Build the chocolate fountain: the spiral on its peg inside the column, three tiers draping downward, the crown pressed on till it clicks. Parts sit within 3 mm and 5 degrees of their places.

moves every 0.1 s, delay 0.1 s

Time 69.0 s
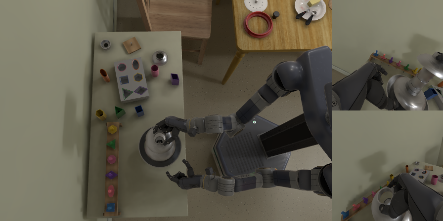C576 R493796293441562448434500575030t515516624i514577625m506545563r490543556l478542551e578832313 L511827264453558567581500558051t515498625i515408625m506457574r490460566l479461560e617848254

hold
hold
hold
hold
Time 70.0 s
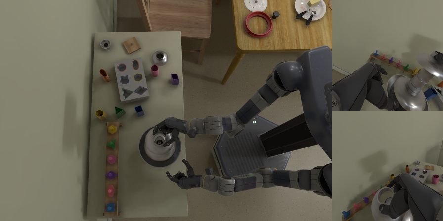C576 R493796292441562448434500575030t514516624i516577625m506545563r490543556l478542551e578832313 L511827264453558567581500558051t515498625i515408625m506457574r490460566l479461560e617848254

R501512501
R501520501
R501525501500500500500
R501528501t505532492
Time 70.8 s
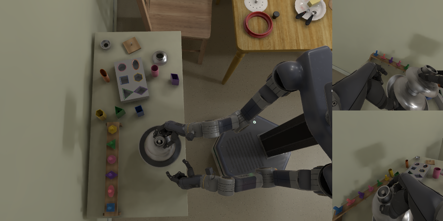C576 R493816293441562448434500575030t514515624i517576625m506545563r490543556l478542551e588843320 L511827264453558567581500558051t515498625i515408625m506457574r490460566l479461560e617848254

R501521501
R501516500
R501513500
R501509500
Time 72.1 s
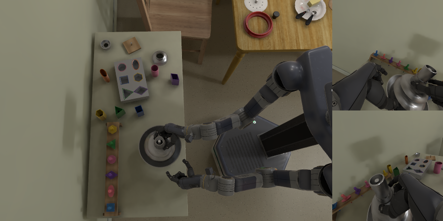C576 R493827293441562448434500575031t516515624i517576625m506545563r490543556l478542551e594848325 L511827264453558567581500558051t515498625i515408625m506457574r490460566l479461560e617848254

hold
R501498500t501517497i500484497
Rt499500500i500499500
R501497500t500499500i500501500
R502497501t500498500i501502500
R507496506t501497500i501503500
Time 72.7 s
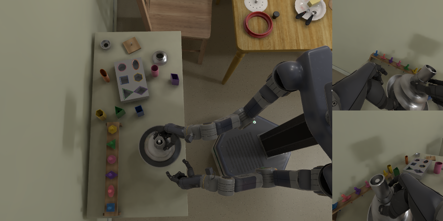C576 R493827292441562448434500575034t515513624i516578626m506545563r490543556l478542551e594847325 L511827264453558567581500558051t515498625i515408625m506457574r490460566l479461560e617848254

R513495513500501500500t501492500i501507500m500499503r500499502l500499501
R518493523500503500500t500486500i499516500m500499506r500500504l501497503
R521493532500505500500i498513500m500500506r500499504l500499504
R519496541500507500500t499494500m500500506r500497504l500500505
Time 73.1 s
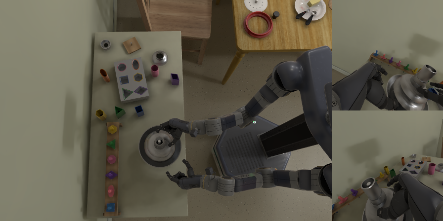C576 R498824300440562450436500577051t516502625i516591626m506544567r490543559l478540553e596849327 L511827264453558567581500558051t515498625i515408625m506457574r490460566l479461560e617848254

R515500546500509500500m500499505r500497504l501499505
R509506547500510501500m500499504r500499505
R503510548500510501500l501499503
R501511548500509500500r500500502 L501499500
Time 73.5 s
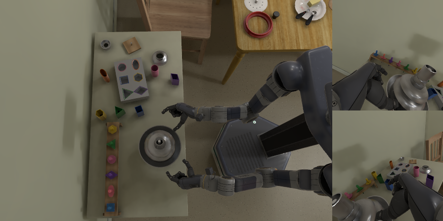C576 R503825321433561458447500585055t515499625i515595626m506543573r490540564l479539558e602852334 L511827264453558567581500558051t515498625i515408625m506457574r490460566l479461560e617848254

R501511547500509500500m500500501r500500501
R500511547500510501500
R500512547500510501500
R501512547500510500500
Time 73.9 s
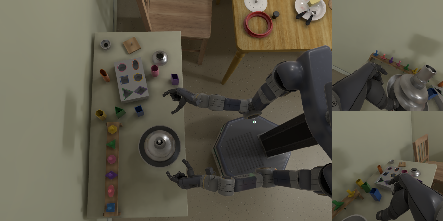C576 R503831343427561468460500592055t515499625i515595626m506543574r490540566l479539560e607854339 L511827264453558567581500558051t515498625i515408625m506457574r490460566l479461560e617848254

R501512547500510500500
R500512547500510501500
R500511547500510501500
R501511547500510501500
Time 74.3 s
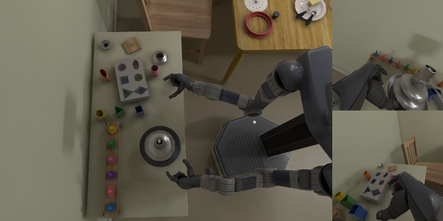C576 R502836364423560479474500597055t515499625i515595626m506543574r490540566l479539560e610855342 L511827264453558567581500558051t515498625i515408625m506457574r490460566l479461560e617848254

R501511547500510500500
R500511547500509500500
R500511547501509501500
R501512547501510501500
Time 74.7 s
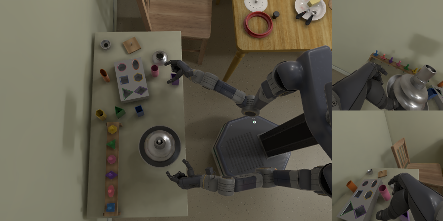C576 R502842386421560490488500599055t515499625i515595626m506543574r490540566l479539560e609855343 L511827264453558567581500558051t515498625i515408625m506457574r490460566l479461560e617848254

R500511547500510501500
R499512546500510501500
R498515544500510500500
R495519537500509500500
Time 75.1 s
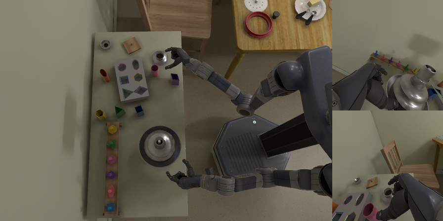C576 R501848407420559503503500600055t515499625i515595626m506543574r490540566l479539560e603854343 L511827264453558566581500558051t515498625i515408625m506457574r490460566l479461560e617848254

R493521529500507501500
R493518517
R495513507
R498506502
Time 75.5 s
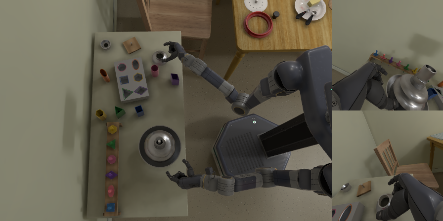C576 R498857419420559508511500599055t515499625i515595626m506543574r490540566l479539560e597852344 L511827264453558566581500558051t515498625i515408625m506457574r490460566l479461560e617848254

R500501499
R501499499
hold
R501500499t500503500i500497500
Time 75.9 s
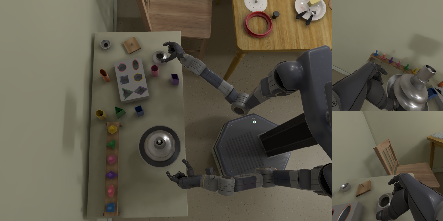C576 R497858419420559509511500599055t515499625i515595626m506543574r490540566l479539560e597852344 L511827264453558566581500558051t515498625i515408625m506457574r490460566l479461560e617848254

R499505500t500504500i500496500
R496511500500501500500i500496500
R494515500t500503500i500496500
R493515500t500503500i500496500
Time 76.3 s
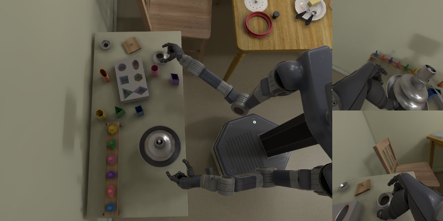C576 R496861419420559509512500599049t515503625i515590626m506543574r490540566l479539560e597852344 L511827264453558566581500558051t515498625i515408625m506457574r490460566l479461560e617848254

R494513501t500503500i500496500
R496510500t500503500i500496500
R498505500t500503500i500496500
Rt500503500i500496500
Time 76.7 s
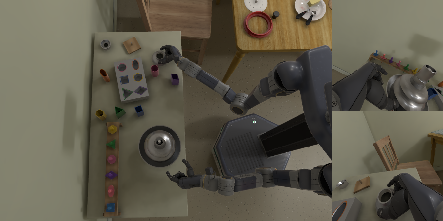C576 R493867419420559509512500599043t515506625i515585626m506543574r490540566l479539560e595852344 L511827264453558566581500558051t515498625i515408625m506457574r490460566l479461560e617848254

R501498499t500503500i500496500
Rt500503500i500495500
Rt500503500i500495500
Rt500503500i500495500
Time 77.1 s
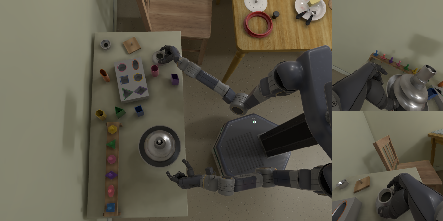C576 R493867419420559509512500599037t515510625i515579626m506543574r490540566l479539560e595852344 L511827264453558566581500558051t515498625i515408625m506457574r490460566l479461560e617848254

Rt500503500i500495500
Rt500504500i500495500
Rt500504500i500494500
Rt500504500i500494500
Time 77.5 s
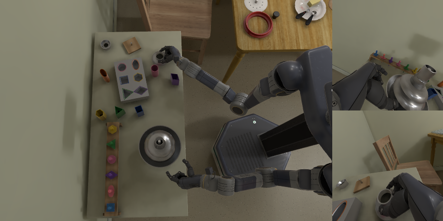C576 R493867419420559509512500599031t515513625i515574626m506543574r490540566l479539560e595852344 L511827264453558566581500558051t515498625i515408625m506457574r490460566l479461560e617848254

Rt500506499i500493498
Rt501518497i502482495m500500497r500500498l500500498
Rt502530493i504472491r500500497
Rt502532492i504471490m500500497r500500497l501500497
Rt503533491i504469489m500500497r500500497
